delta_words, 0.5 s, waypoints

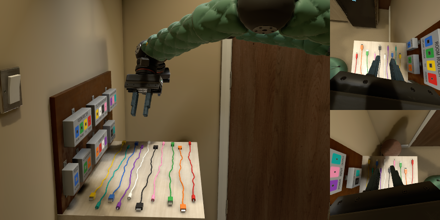R -47 244 1562, -9 85 52, 98 0 18, 30. L -80 232 1100, -13 85 -52, -97 0 24, 28. Base. Camera 1300, 0 20 98, 100 0 0

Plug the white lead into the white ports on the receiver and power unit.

R left 29 down 92 away 14 tipaway 5 cw 13 close 6 L left 23 down 103 away 24 tipnear 5 ccw 10 tipleft 1 close 6 B500500500
